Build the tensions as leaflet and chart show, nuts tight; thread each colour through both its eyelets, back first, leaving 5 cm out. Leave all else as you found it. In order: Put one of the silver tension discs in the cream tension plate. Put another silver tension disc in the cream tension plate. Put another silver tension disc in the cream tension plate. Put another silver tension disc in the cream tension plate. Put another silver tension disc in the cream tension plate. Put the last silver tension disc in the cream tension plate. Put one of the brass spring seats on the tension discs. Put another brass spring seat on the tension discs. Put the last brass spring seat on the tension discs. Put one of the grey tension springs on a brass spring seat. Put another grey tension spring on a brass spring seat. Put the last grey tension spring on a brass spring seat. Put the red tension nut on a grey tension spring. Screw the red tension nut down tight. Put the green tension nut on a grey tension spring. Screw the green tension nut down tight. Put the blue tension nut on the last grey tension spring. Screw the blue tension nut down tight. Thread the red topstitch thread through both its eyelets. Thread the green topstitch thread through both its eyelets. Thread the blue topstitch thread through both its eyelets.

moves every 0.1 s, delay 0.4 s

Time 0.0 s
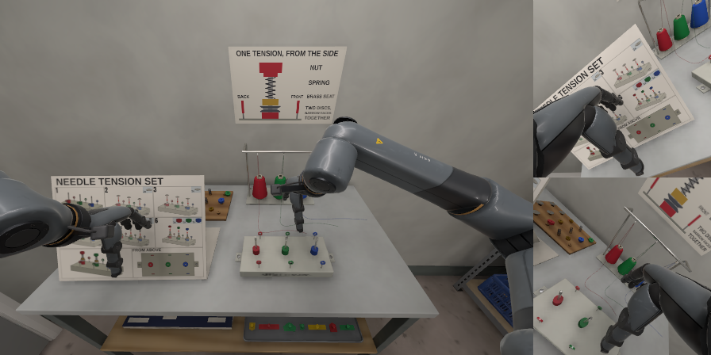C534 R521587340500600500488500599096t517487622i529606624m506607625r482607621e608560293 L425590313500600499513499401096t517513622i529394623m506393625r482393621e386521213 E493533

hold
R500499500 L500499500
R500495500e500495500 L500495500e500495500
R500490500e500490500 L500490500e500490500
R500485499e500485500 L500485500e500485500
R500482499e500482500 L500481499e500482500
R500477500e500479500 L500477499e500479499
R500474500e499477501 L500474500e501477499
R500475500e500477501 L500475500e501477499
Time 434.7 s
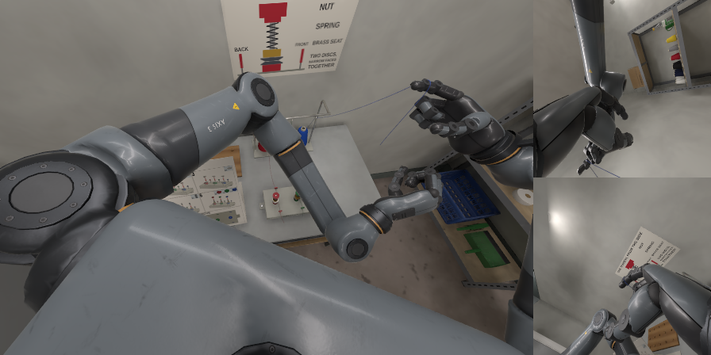C562 R572555312402480493493500600050t517501624i528591625m506544575r487540567e606601209 L586590300539501592424557532013t517474624i525432625m506456575r487460567e493562322 E522562

L472492514496511493500e462492521
L468491516496513493500e460484520
L468491517497513493500e462478517
L470492516497513493500e464477513
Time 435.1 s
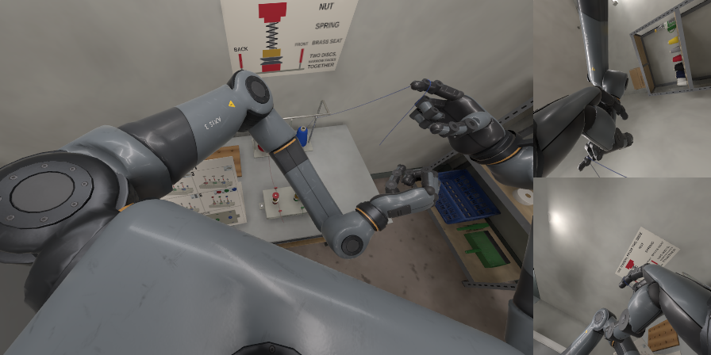C562 R572555312402480493493500600050t517501624i528591625m506544575r487540567e606601209 L582589302545502590428560535013t517474624i525432625m506456575r487460567e487562326 E522562

L476494512497511494500e470481509
L482495509497508496500e478486505
L490497506499504497500e489493502
L497499502500501499500e497496501
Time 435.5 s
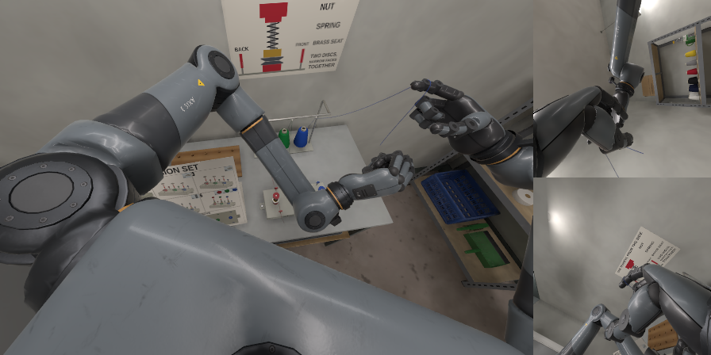C562 R572555312402480493493500600050t517501624i528591625m506544575r487540567e607601209 L569585308561501579443569543013t517474624i525432625m506456575r487460567e471554333 E522562

hold
hold
hold
hold
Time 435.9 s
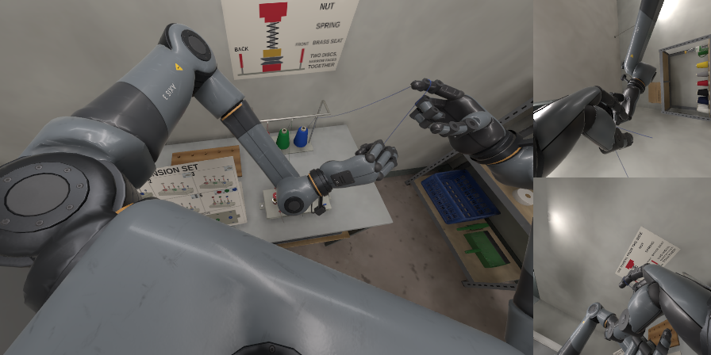C562 R572555312402480493493500600050t517501624i528591625m506544575r487540567e607601209 L565584311567500574449573546013t517474624i525432625m506456575r487460567e464549334 E522562

hold
hold
hold
hold
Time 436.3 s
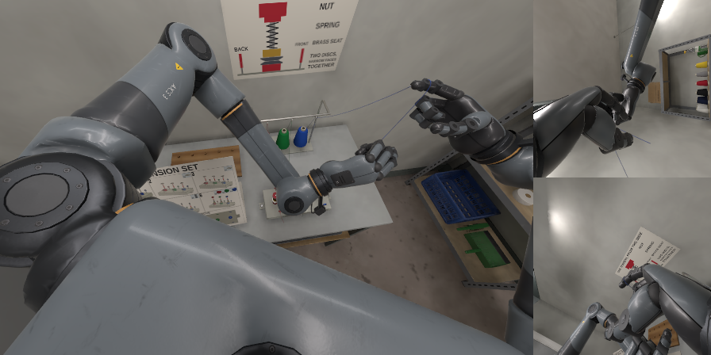C562 R572555312402480493493500600050t517501624i528591625m506544575r487540567e606601209 L565584311567500574449573546013t517474624i525432625m506456575r487460567e464549334 E522562

hold
hold
hold
hold
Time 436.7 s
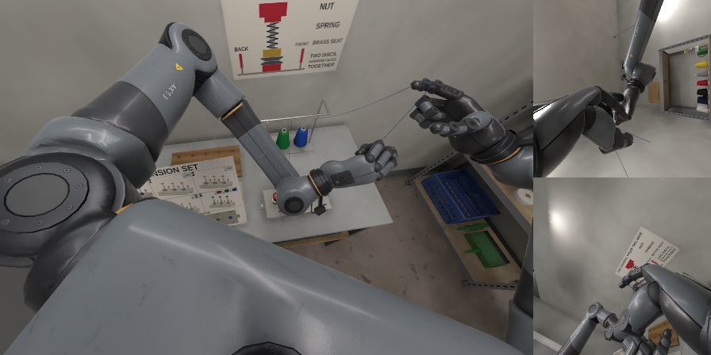C562 R572555312402480493493500600050t517501624i528591625m506544575r487540567e606601209 L565584311567500575449573546013t517474624i525432625m506456575r487460567e464549334 E522562

hold
hold
hold
hold
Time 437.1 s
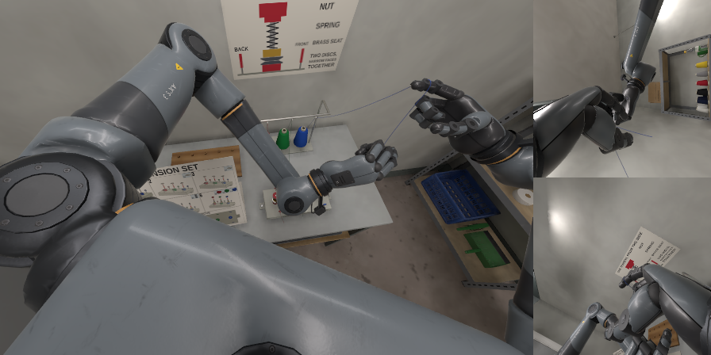C562 R572555312402480493493500600050t517501624i528591625m506544575r487540567e606601209 L565584311567500575449573546013t517474624i525432625m506456575r487460567e465549334 E522562

hold
hold
hold
hold
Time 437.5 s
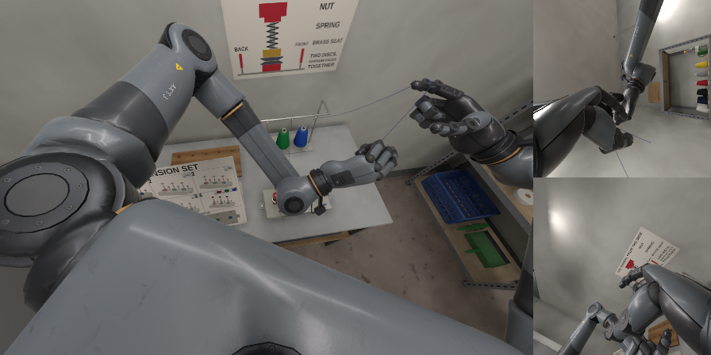C562 R572555312402480493493500600050t517501624i528591625m506544575r487540567e606601209 L565584311567500575449573546013t517474624i525432625m506456575r487460567e464549334 E522562

hold
hold
hold
L505499508504500504500
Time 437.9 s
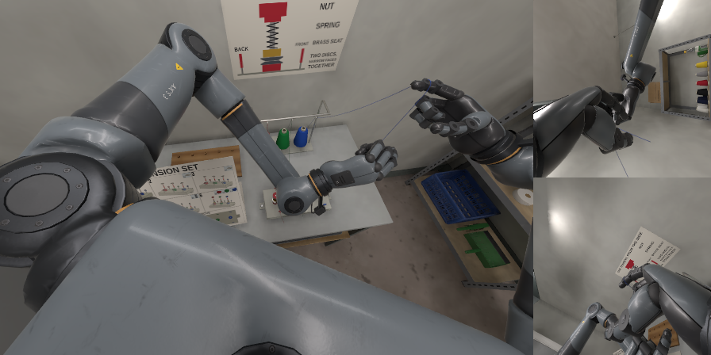C562 R572555312402480493493500600050t517501624i528591625m506544575r487540567e606601209 L565584311567500575449573546013t517474624i525432625m506456575r487460567e464549334 E522562

L510499515508500509500
L512498517509500510500
L512499517508500509500t500496500i500502500
L513499516505500506500t500494500i499504500e504485499
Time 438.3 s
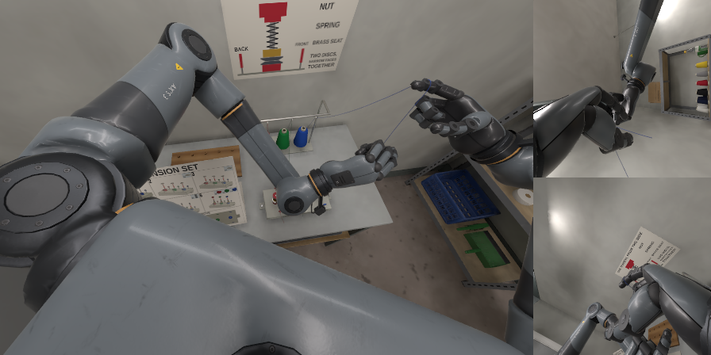C562 R572555312402480493493500600050t517501624i528591625m506544575r487540567e606601209 L565584312567500575447570547013t517474624i525432625m506456575r487460567e464548334 E522562

L512499514t500494500
L507500508i499504500
L502500502500500500500t500499500i500501500
Lt501496499i500504499m500500499r500500499
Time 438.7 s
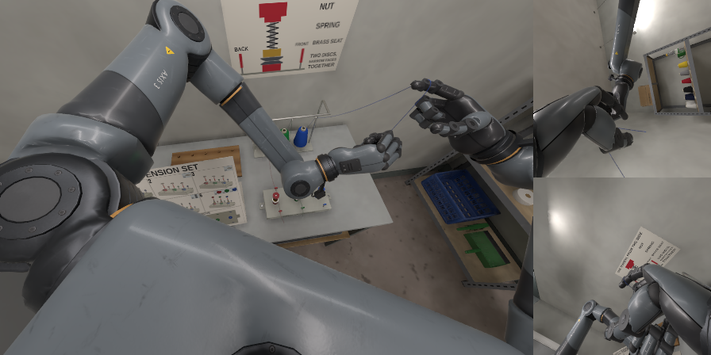C562 R572555312402480493493500600050t517501624i528591625m506544575r487540567e606601209 L571583319567500575439558554010t517472624i525434625m506456575r487460567e465541334 E522562

Lt500498500i500502500m500500501r500500501
Lt500495500i500504500m500500501r500500501
Lm500500501r500500501
Lt500495500i500504500
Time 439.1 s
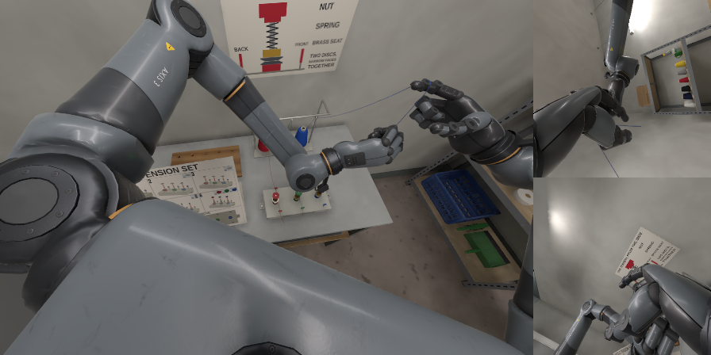C562 R572555312402480493493500600050t517501624i528591625m506544575r487540567e606601209 L573583322567500575439557555004t517468624i525438625m506456575r487460566e465540334 E522562

Lt500495500i500504500
Lt500495500i500504500
Lt500496500i500505500
Li500505500
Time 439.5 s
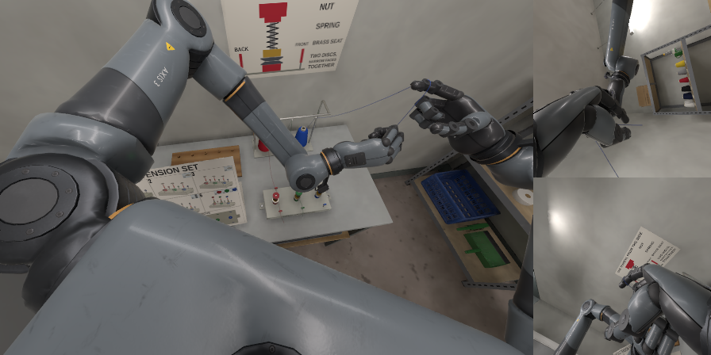C562 R572555312402480493493500600050t517501624i528591625m506544575r487540567e606601209 L573583322567500575439557555000t517463624i525441625m506456575r487460567e465540334 E522562

Lt500499500
Lt501494498i500504498m500500498r500500498
Lt501494498i500504498m500500497r500500497
Lt501493498
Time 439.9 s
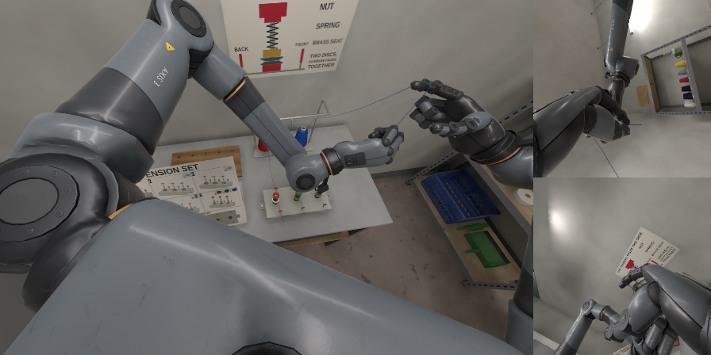C562 R572555312402480493493500600050t517501624i528591625m506544575r487540567e606601209 L573583322567500575439557555000t517459624i524446625m506456575r487460567e465540334 E522562

Lm500500497r500500497
Lm500500497
Lm500500497r500499498
Lr500499498
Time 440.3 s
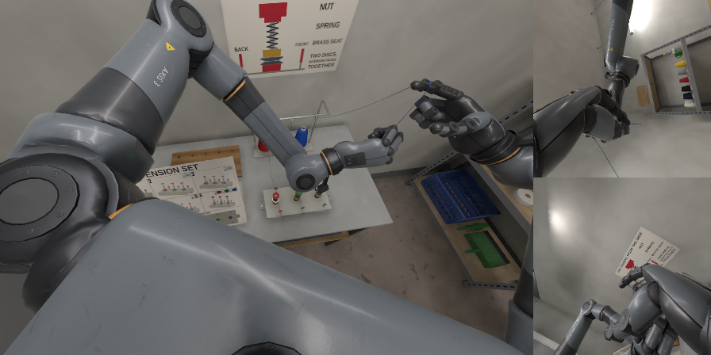C562 R572555312402480493493500600050t517501624i528591625m506544575r487540567e606601209 L573583322567500575439557555000t517457623i524447625m506456573r487460565e465540334 E522562

hold
hold
hold
hold
hold
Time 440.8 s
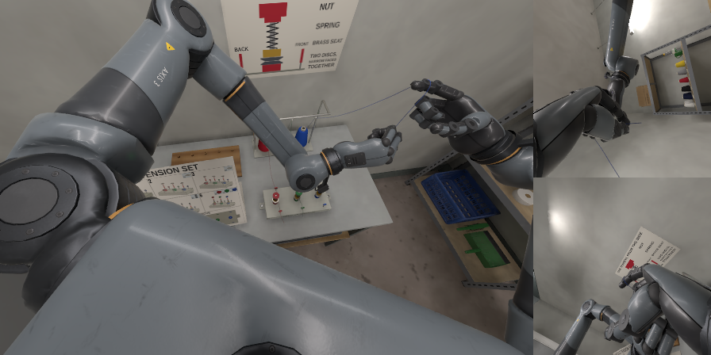C562 R572555312402480493493500600050t517501624i528591625m506544575r487540567e606601209 L573583322567500575439557555000t517456623i524447625m506456569r487459561e465540334 E522562

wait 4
L496494502
L493488503
L495491502
L498497500
hold
hold
hold
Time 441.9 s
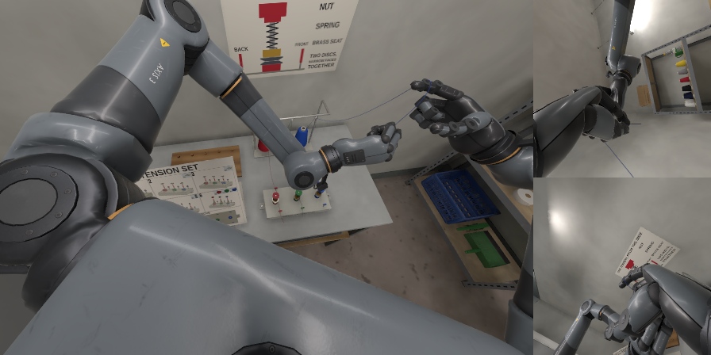C562 R572555312402480493493500600050t517501624i528591625m506544575r487540567e606601209 L571580322567500575439557555000t517456623i524447625m506456569r487459561e462538334 E522562

hold
hold
hold
hold
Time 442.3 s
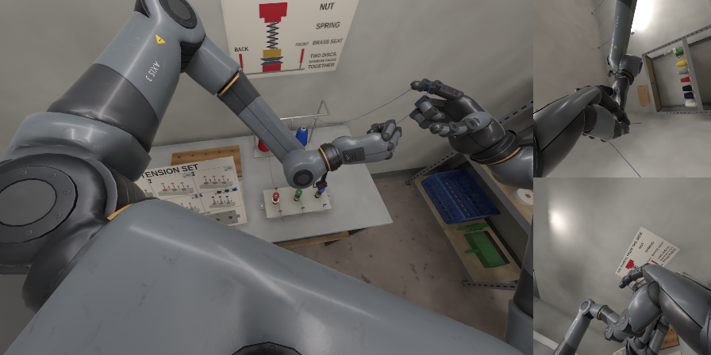C562 R572555312402480493493500600050t517501624i528591625m506544575r487540567e606601209 L571580322567500575439557555000t517456623i524447625m506456569r487459561e462538334 E522562

hold
hold
hold
hold
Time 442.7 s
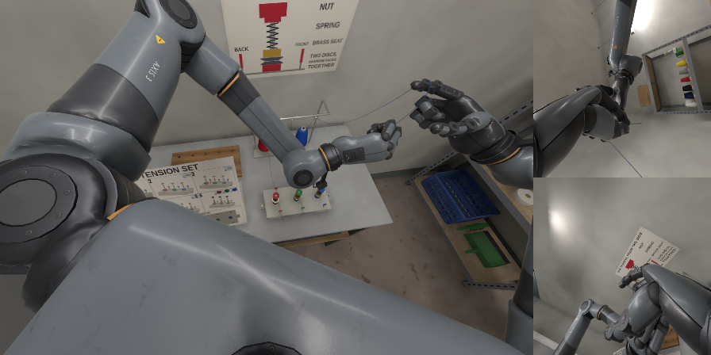C562 R572555312402480493493500600050t517501624i528591625m506544575r487540567e606601209 L571580322567500575439557555000t517456623i524447625m506456569r487459561e463538334 E522562

hold
hold
hold
hold
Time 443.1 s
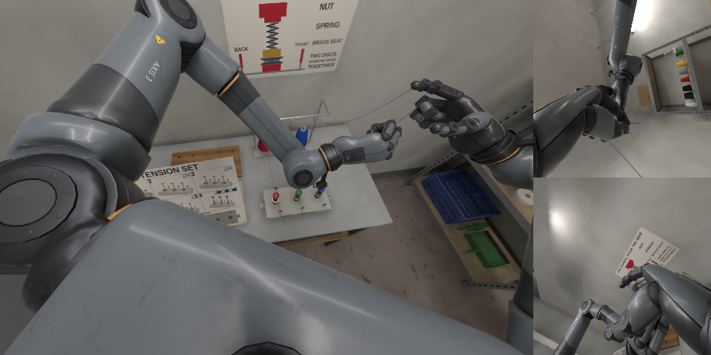C562 R572555312402480493493500600050t517501624i528591625m506544575r487540567e606601209 L571580322567500575439557555000t517456623i524447625m506456569r487459561e462538334 E522562

hold
R501500500500500499500
R508503503500500494500
R515507506501500489500
R520509508501500486500
R522510509501500484500
R523511509501500483500
R522511509501500482500 L499501501499500500500
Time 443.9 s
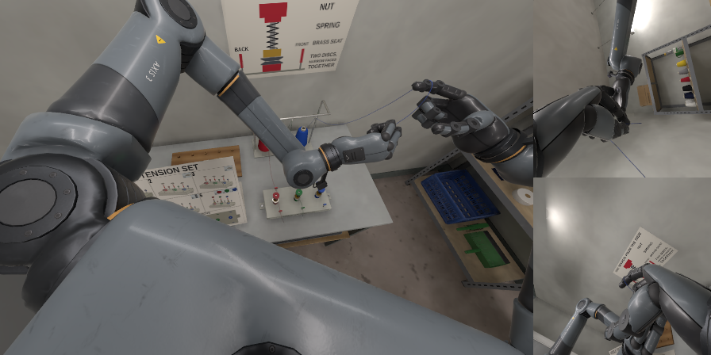C562 R575557314401488493493500600050t517501624i528591625m506544575r487540567e609599211 L571580322567500575439557555000t517456623i524447625m506456569r487459561e463538334 E522562

R522510509501500483500 L498506503494499502500
R520509508501500484500 L497513506489498503500
R512506505501500490500 L496518507486497504500e495506501
L495521508484496505500e495504501
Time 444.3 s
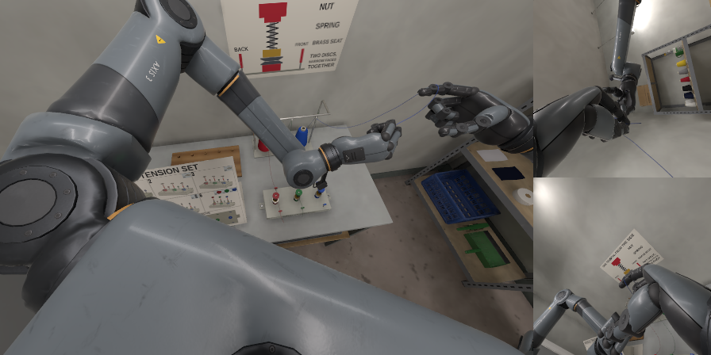C562 R585563318401514493493500600050t517501624i528591625m506544575r487540567e615592216 L571580323567500575439557554000t517456623i524447625m506456569r487459561e462538334 E522562

L495522509483496505500
R499501500501500499500t500501500i500498500 L495522509483496505500
R497510503505497497500t500507500i499493500 L495522509483496505500
R494520506509493495500t500510500i499489500 L496523509483496506500e494505500
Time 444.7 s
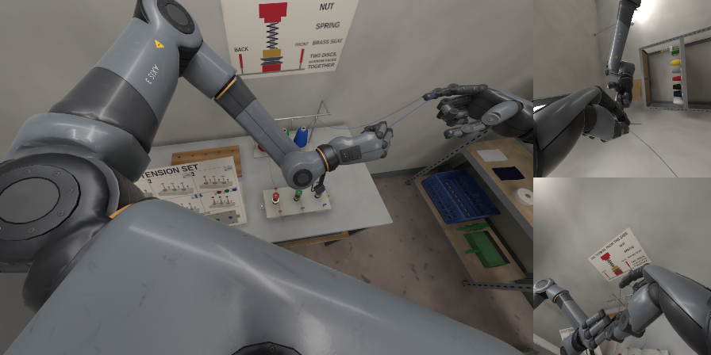C562 R591566320404528493493500600050t517501624i528591625m506544575r487540567e618588218 L569588326562519576433563539000t517456623i524447625m506456569r487459561e460540334 E522562

R492527509511490494500t500510500i499489500e494508515 L497524509482496506500e496504500
R492531510512489493500t500510500i499489500 L497524510483496505500e496504500
R492532510513489492500t500509500i499488500 L497525510483495505500
R492533509513490492500t500508500i499487500 L497526509483495506500
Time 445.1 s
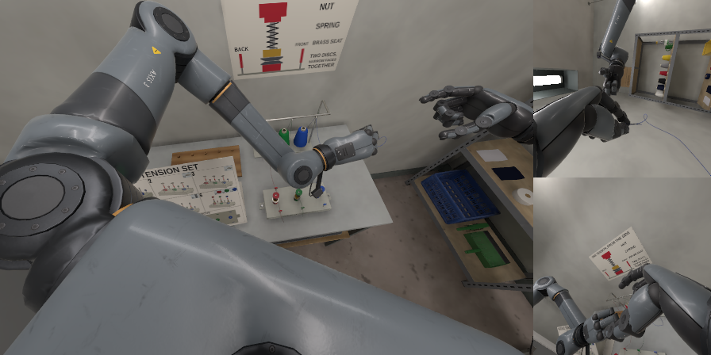C562 R590570321406533491488493599042t517506624i527585625m506544575r487540567e616590221 L567599330555543571426565518000t517456623i524447625m506456569r487459561e457543335 E522562

R491532509513490492500t500507500i499487500 L497526510483496506500
R491532509513489492500t500509500i499493500 L496526510483497505500e497503500
R492532509513489492500t500510500i500495500 L496526511483496505500t501496499
R493532509514489492500t500502499i500497499 L497527512483496506500
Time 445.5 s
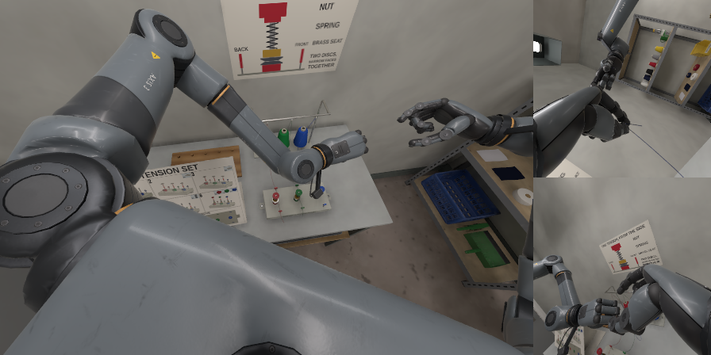C562 R586585325412545483471477593024t517517624i526571625m506544575r487540567e613594229 L565611333546565561421561496000t517456623i524447625m506456569r487459561e455546335 E522562

R493532509514489492500t500503499i499494498m500500498r500500498 L496527512482497506500
R493532508513490493500t500502500i500499500m500500499r500500501 L495527513482497505500e498503500
R493532508513490493500t500504500m500499500r500500501e492500517 L494527515483497505500
R494532509514489492500t500504500m500500501r500500501 L494526515483497506500
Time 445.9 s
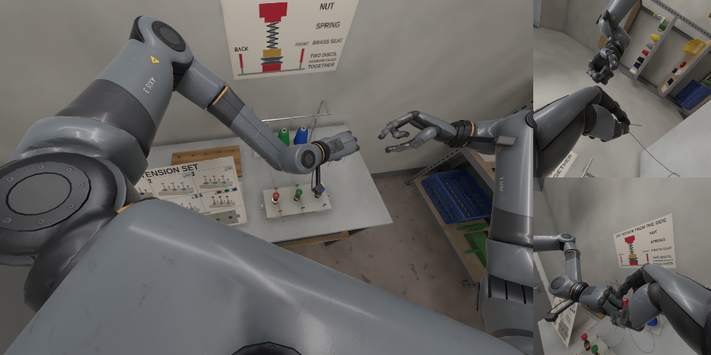C562 R583600329422559480453464580010t517526624i525562625m506544575r487540567e609596237 L564624337537582544417550477000t516456623i524447625m506456569r487459561e454548335 E522562

R494531509514489492500i500498499 L494526514483497506500
R494532508513490492500t500503500i500501500 L494528513482497505500
R494530508514490492500i500501500 L494526513483497504500
R494530508514489492500t500501500 L494526512483498505500
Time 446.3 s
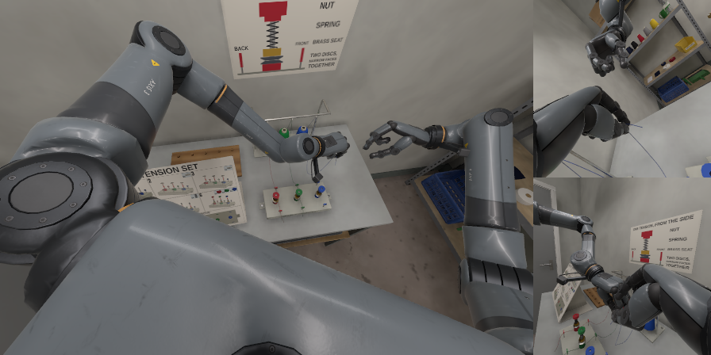C562 R581615333432571481436455563007t517528624i525561625m506543575r487540567e605596245 L561636343528593522415535461000t516456623i524447625m506456569r487459561e453550335 E522562

R493530507513489492500 L494526510483498505500
R493530506513490493500 L495527508482497505500
R492530505514490493500 L496527506482497505500
R491531504514490492500 L498526503483497505500
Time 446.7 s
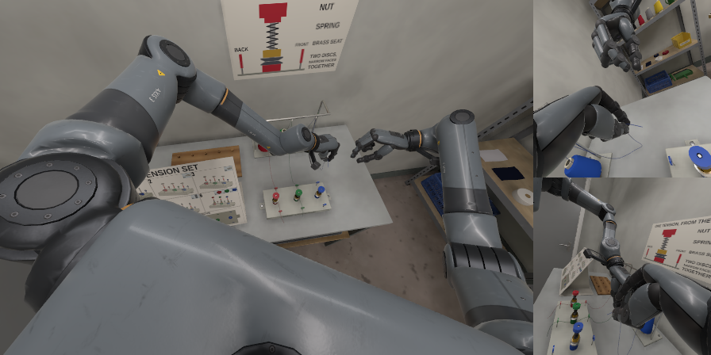C562 R578629337443581487423453542005t517531623i525561625m506544575r487540567e601596252 L558648347521598497415517451000t516456623i524447625m506456569r487459561e454555334 E522562

R489531503513490492500 L499525500486497504500
R488529502512491493500 L500524498488498503500
R489525501508494496500 L500521496493499502500
R491520500 L500517495
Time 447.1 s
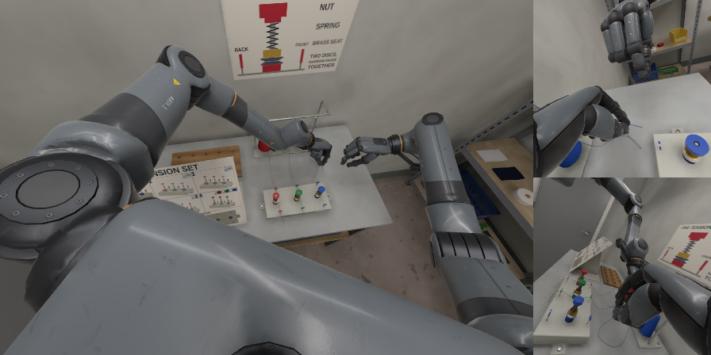C562 R575643339454589496413455520005t517531623i525562625m506544575r487540567e597597257 L556660349515595471416496445000t516456623i524447625m506456569r487459561e461558333 E522562

R495511500 L500510497
R498503500
hold
hold
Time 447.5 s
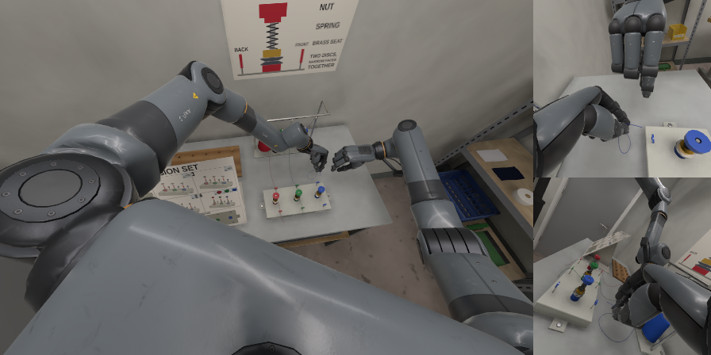C562 R571654340459591503409459506005t517531623i525562625m506544575r487540567e592598259 L556669347513591461418487445000t516456623i524447625m506456569r487459561e467565331 E522562

R500500500
hold
hold
hold
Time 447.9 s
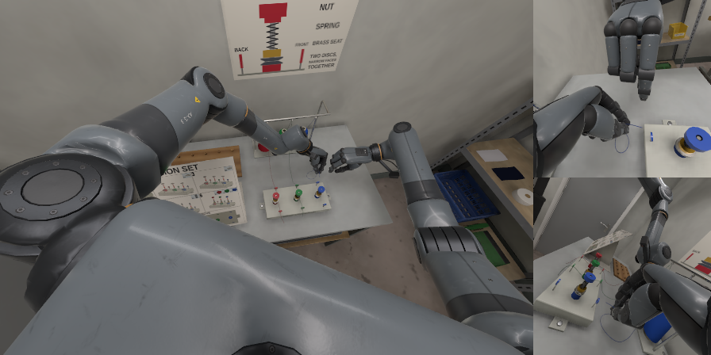C562 R570655340460591503409459507005t517531623i525562625m506544575r487540567e592598259 L556670347513591461418488444000t516456623i524447625m506456569r487459561e467565331 E522562

hold
hold
hold
hold
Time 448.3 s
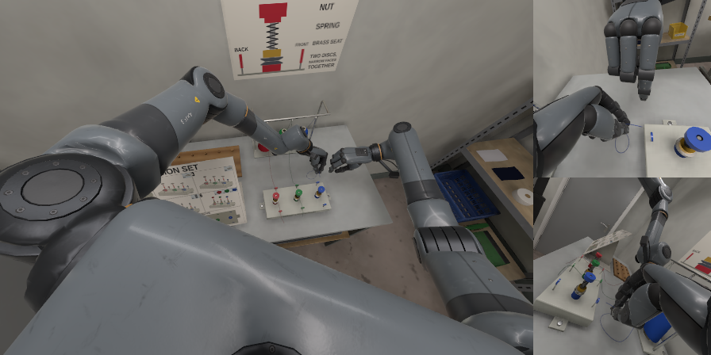C562 R570655340460591503409459507005t517531623i525562625m506544575r487540567e592598259 L556670347513591461418488444000t516456623i524447625m506456569r487459561e467565331 E522562

hold
hold
hold
hold
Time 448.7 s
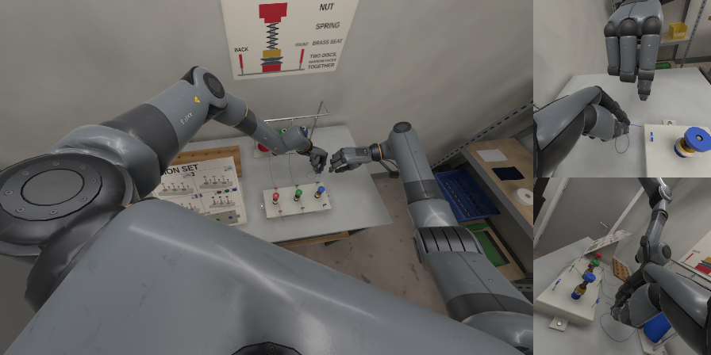C562 R570655340460591503409459507005t517531623i525562625m506544575r487540567e592598259 L556670347513591461418488444000t516456623i524447625m506456569r487459561e467565331 E522562

hold
hold
hold
hold
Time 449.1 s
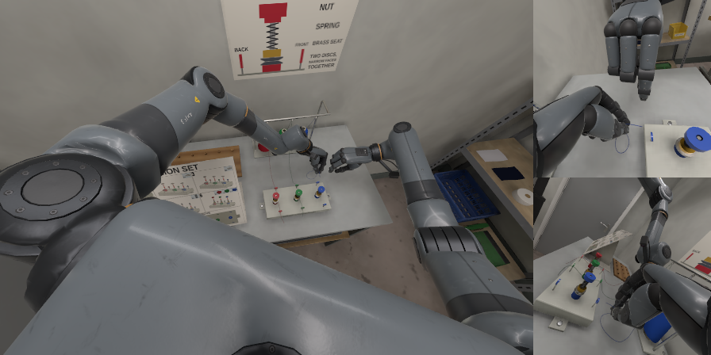C562 R570655340460591503409459507005t517531623i525562625m506544575r487540567e592598259 L556670347513591461418488444000t516456623i524447625m506456569r487459561e467565331 E522562

hold
hold
hold
hold
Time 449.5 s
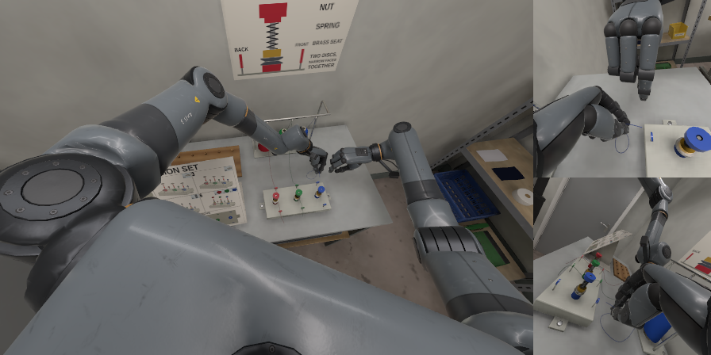C562 R570655340460591503409459507005t517531623i525562625m506544575r487540567e592598259 L556670347513591461418488444000t516456623i524447625m506456569r487459561e467565331 E522562

hold
hold
hold
hold
hold
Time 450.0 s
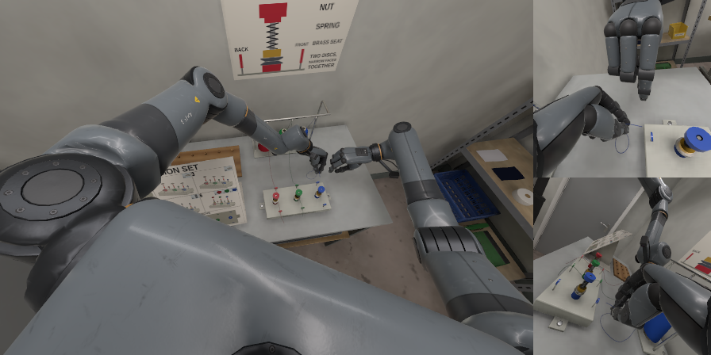C562 R570655340460591503409459507005t517531623i525562625m506544575r487540567e592598259 L556670347513591461418488444000t516456623i524447625m506456569r487459561e467565331 E522562

hold
L497504497
L495508495
L494509495
L495507496
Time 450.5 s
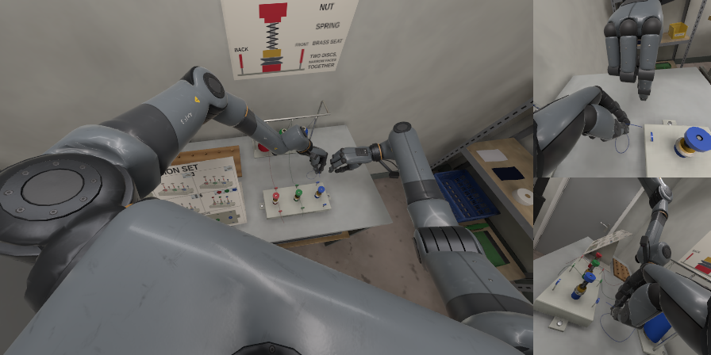C562 R570655340460591503409459507005t517531623i525562625m506544575r487540567e592598259 L556670347513591461418488444000t516456623i524447625m506456569r487459561e467565331 E522562

L497505497
hold
hold
hold
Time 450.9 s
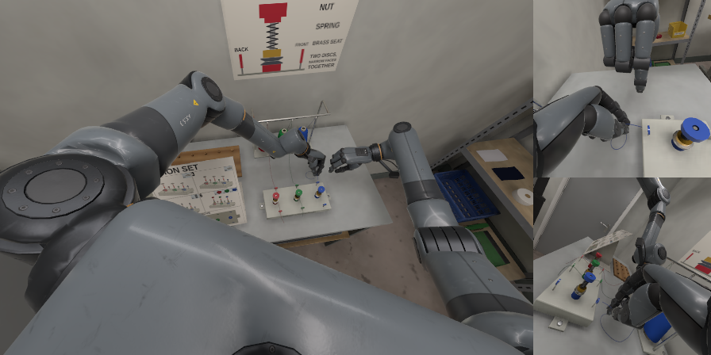C562 R570655340460591503409459507005t517531623i525562625m506544575r487540567e592598259 L554674345513591461418488445000t516456623i524447625m506456569r487459561e465568331 E522562

hold
hold
hold
hold
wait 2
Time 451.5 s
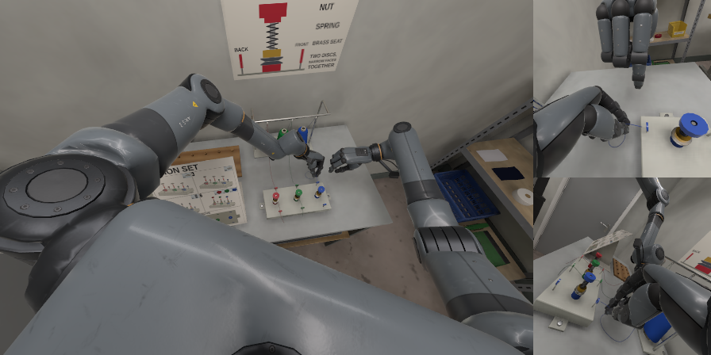C562 R570655340460591503409459507005t517531623i525562625m506544575r487540567e592598259 L554674345513591461418488444000t516456623i524447625m506456569r487459561e464569331 E522562

hold
hold
hold
hold
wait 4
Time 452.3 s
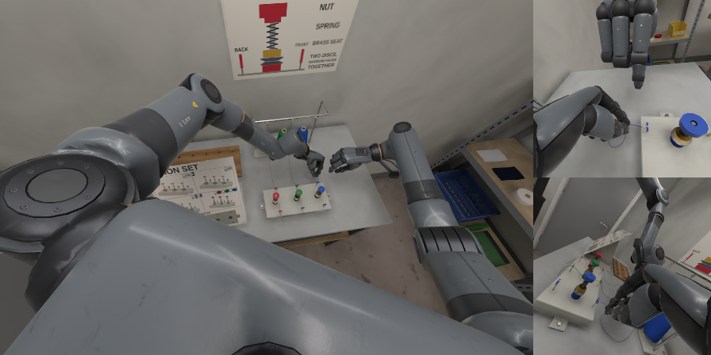C562 R570655340460591503409459507005t517531623i525562625m506544575r487540567e592598259 L554674345513591461418488444000t516456623i524447625m506456569r487459561e464569331 E522562

hold
hold
hold
hold
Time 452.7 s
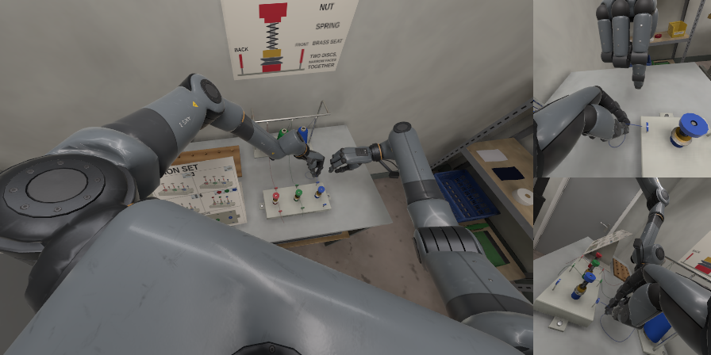C562 R570655340460591503409459507005t517531623i525562625m506544575r487540567e592598259 L554674345513591461418488444000t516456623i524447625m506456569r487459561e464569331 E522562

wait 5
L500500498
L501501496
L501501494
L501500493
L500500492
L500499491
L499499491
L499498491
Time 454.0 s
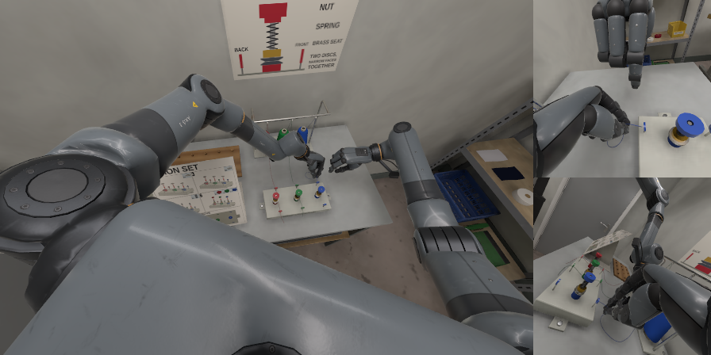C562 R570655340460591503409459507005t517531623i525562625m506544575r487540567e592598259 L554674343513591461418488444000t516456623i524447625m506456569r487459561e464569330 E522562

L500499494
hold
hold
hold
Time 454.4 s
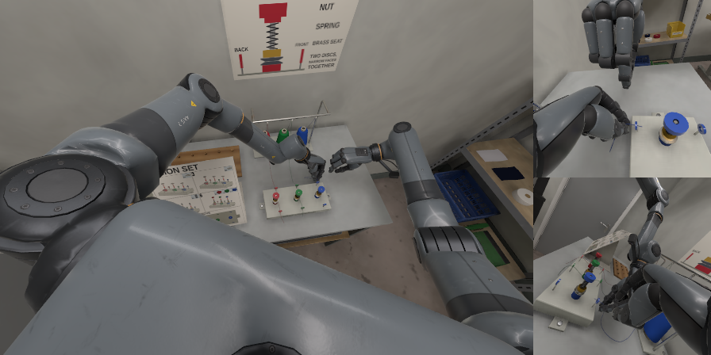C562 R570655340460591503409459507005t517531623i525562625m506544575r487540567e592598259 L554674339513591461418488444000t516456623i524447625m506456569r487459561e463568331 E522562

hold
hold
hold
hold
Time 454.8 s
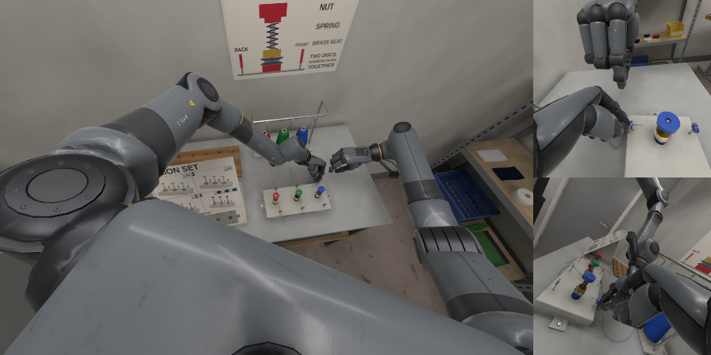C562 R570655340460591503409459507005t517531623i525562625m506544575r487540567e592598259 L554674338513591461418488444000t516456623i524447625m506456569r487459561e463568331 E522562

hold
hold
hold
hold
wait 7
